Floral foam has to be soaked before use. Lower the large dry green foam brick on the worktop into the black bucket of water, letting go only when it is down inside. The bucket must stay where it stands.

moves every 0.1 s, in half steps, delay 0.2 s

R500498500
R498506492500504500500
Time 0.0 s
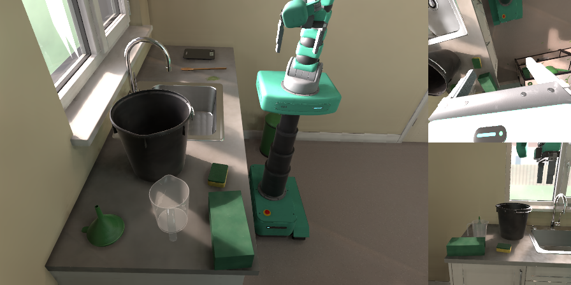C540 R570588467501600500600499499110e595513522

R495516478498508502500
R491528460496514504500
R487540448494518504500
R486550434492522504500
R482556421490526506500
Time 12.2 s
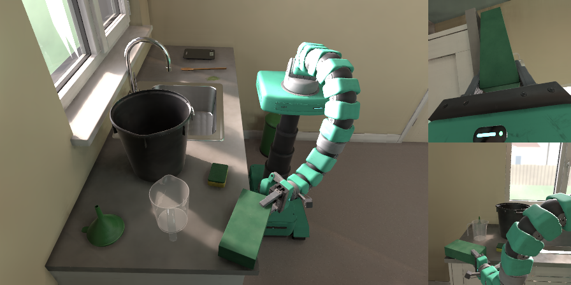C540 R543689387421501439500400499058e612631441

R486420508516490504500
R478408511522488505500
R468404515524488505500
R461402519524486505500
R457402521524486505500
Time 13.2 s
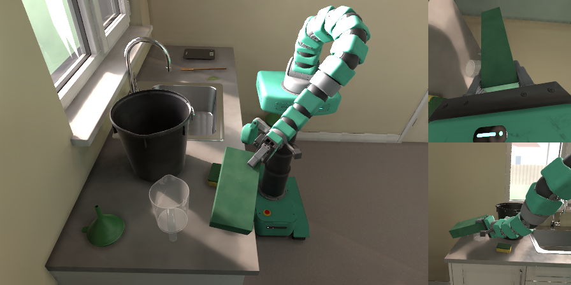C540 R526645395436524427510409461056e605584463

R449412533524488503500
R449414533524488503500
R451412533524488503500
R453414533524488505500
R453420535522488503500e422418574
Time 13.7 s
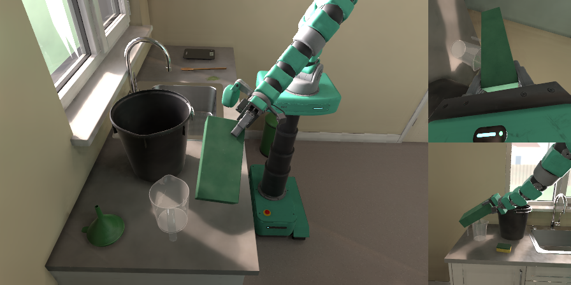C540 R513623404443540428517420442056e587555479

R457426533520488503500
R457432531520490505500
R457440531520492503500
R457438529518492502500
R453436535522488503500e436480560
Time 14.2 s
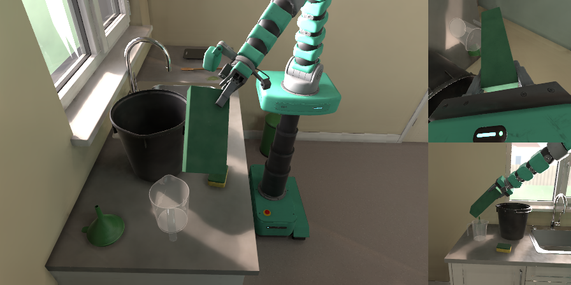C540 R502604413449553432525434429056e566538500

R447426541526486505500e445484551
R441430544528486503500
R433438550530488503500e460490509
R429450552532488505500e472488483
R427456550532486505500e475488467
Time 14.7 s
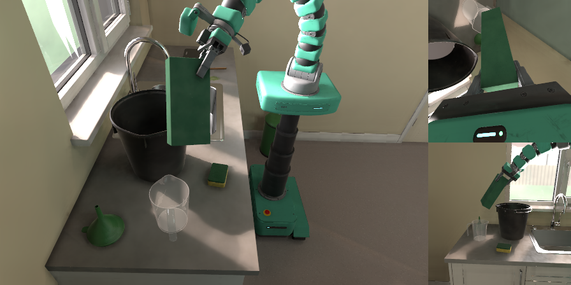C540 R486588426456568441535453419056e550535513

R427470548532486505500
R425484548532486505500
R427504546532486505497e453528449
R425520544532486505509e443532452
R431532538530486503500e439544456
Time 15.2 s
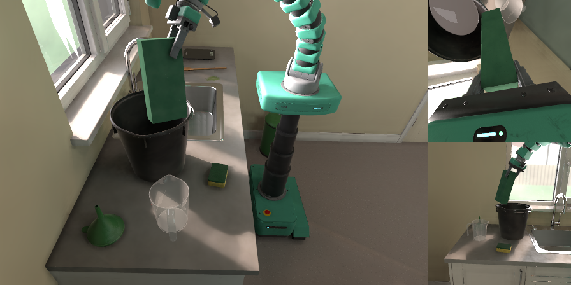C540 R465583441462582458547478414056e540537504

R439542534526488501509e441556460
R453542525522490503500e453552467
R468538517518492502500e465542473
R482524508510494500500
R492510502
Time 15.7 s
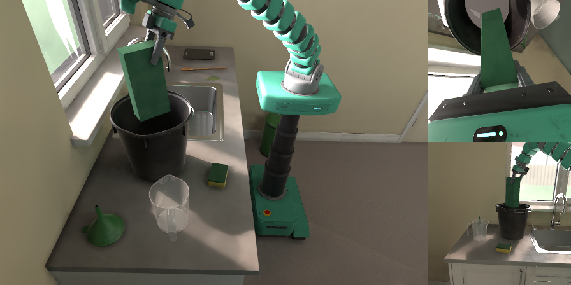C540 R451593451465590475555498417056e526550495

R500498500
R502496498500500502500
hold
hold
R500498502
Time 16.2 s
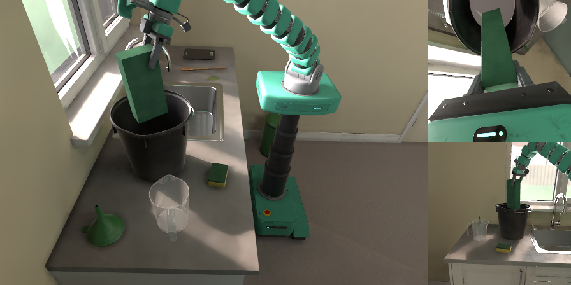C540 R450594451465590476556500417055e525551494

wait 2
R500500500
R500514500502500498500
R498534500
R496558498502500496500
R496572498502500494500
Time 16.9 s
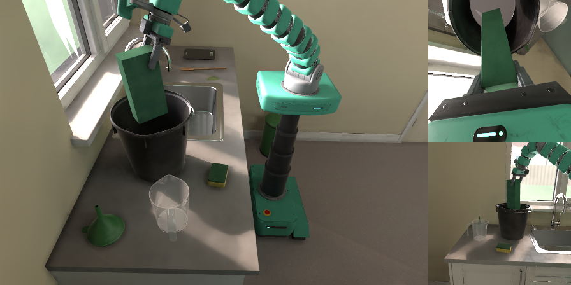C540 R450597451465591476556500417055e524552494

R494584498504500494500
R496588498504500494500
R496586498504500494500
R498586498506500494500
R498582496506500494500
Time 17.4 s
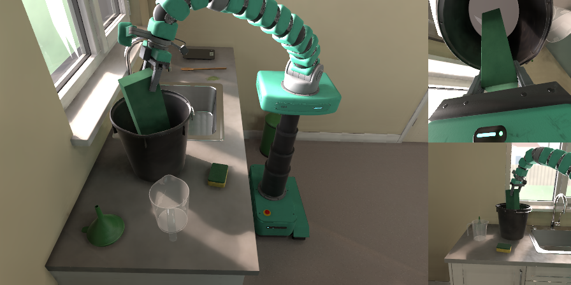C540 R448619450470593479556499417055e521559493

R498578496504500494500
R496574498504500494500
R498566500502500494500
R498554500502500496500
R498546500
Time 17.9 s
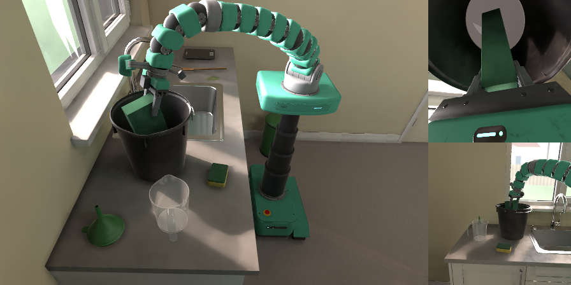C540 R448640449476596484556500417055e516570489

R498534498
R498526500
hold
hold
hold
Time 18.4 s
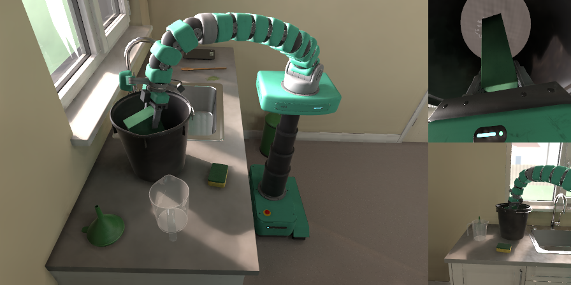C540 R447650449477596485556500417055e515575488

hold
R500500500500500500540
R500500500500500500540
R500500500500500500540
R500496502500500500516
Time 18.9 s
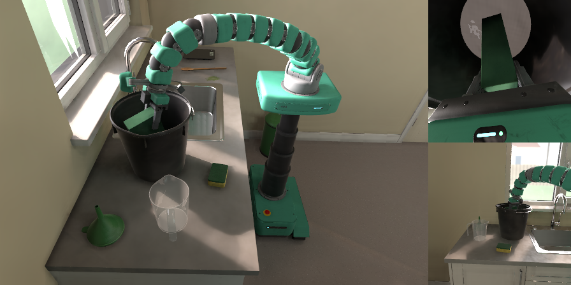C540 R447651449478596485556500417079e515575488

hold
hold
hold
hold
hold
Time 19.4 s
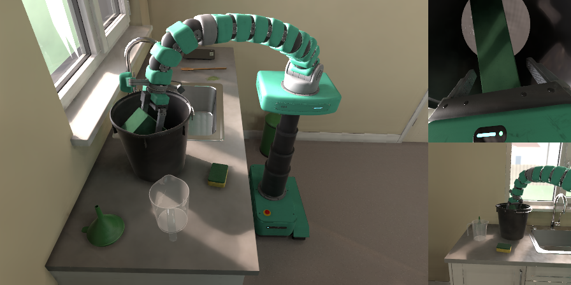C540 R447651449478596485556500417110e515575488

hold
R500496502
R504482502
R506464506
R510444508
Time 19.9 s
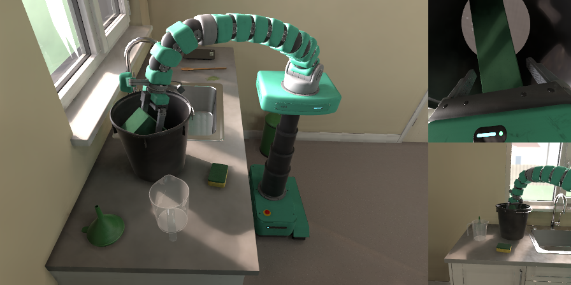C540 R447650449478596485556500417110e515574488

R514430512
R520420515498500502500
R525418521498500504500
R531422527496500506500
R537422531494500508500
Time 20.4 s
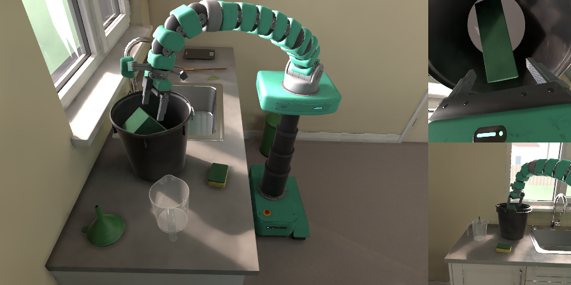C540 R451634452476596484556500417110e521561493

R545428535492500510500
R549432537492500512500
R543438533492500512500
R533450527492500508500
R522470517496498504500
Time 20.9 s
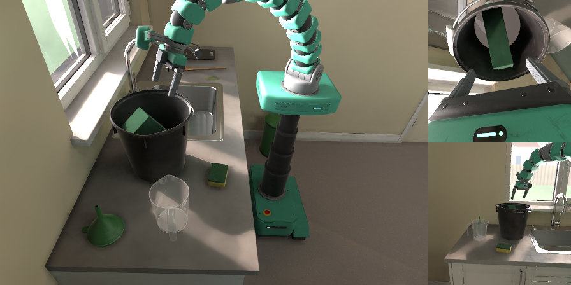C540 R462616459466591478556501417110e535541510

hold
R500496500
hold
hold
hold
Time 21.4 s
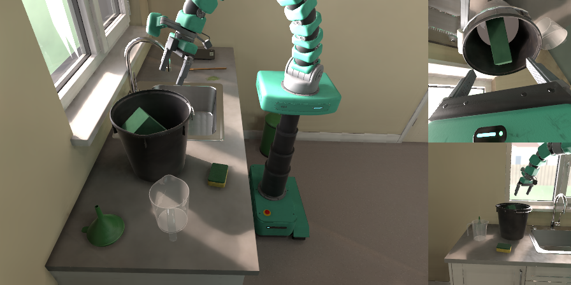C540 R466611462464590475557500418110e538538514

hold
hold
hold
hold
hold
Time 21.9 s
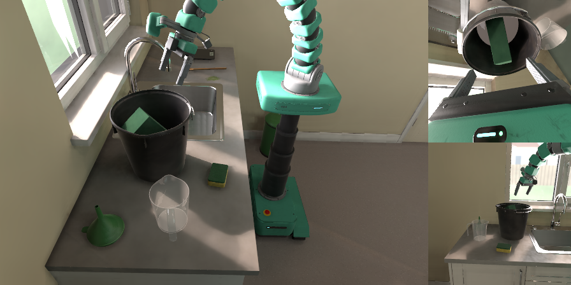C540 R466611462464590475557500418110e538538514

hold
hold
hold
hold
hold
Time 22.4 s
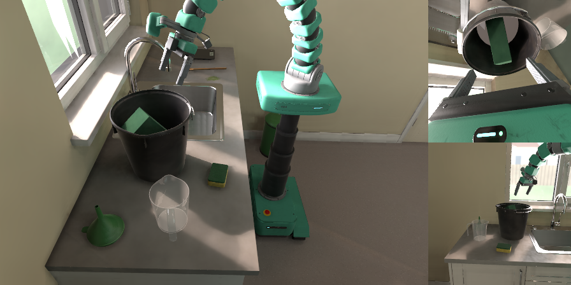C540 R466611462464590475557500418110e538538514

hold
hold
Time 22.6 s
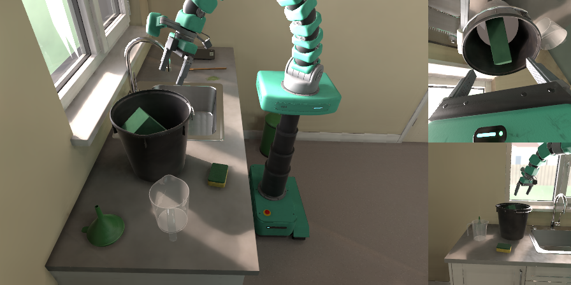C540 R466611462464590475557500418110e538538514

hold
hold
hold
hold
hold
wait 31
done
